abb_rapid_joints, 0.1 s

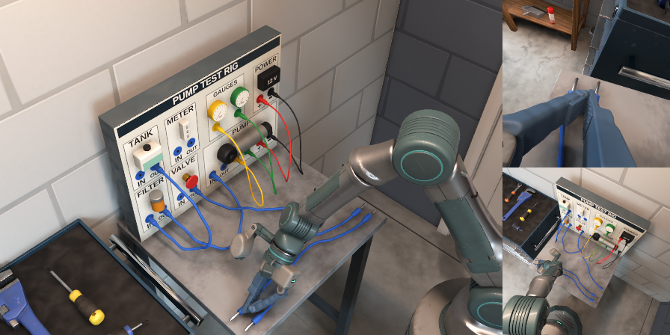R joints -27 29 122 78 39 45, 422 368 904, -5 67 -74, 100 7 0, 0. Torso joints 134. Base. Camera -77 804 2057, 53 -47 -71, -67 -75 0
MoveAbsJ [-26.6,29.0,121.7,77.6,39.4,45.3], vmax, fine, tool0;
g_MoveTo 0.0;
Set_torso [134.3];
Set_base [0.0,0.0,0.0];

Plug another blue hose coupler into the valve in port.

MoveAbsJ [-25.3,29.3,119.9,76.8,41.8,46.0], vmax, fine, tool0;
g_MoveTo 15.0;
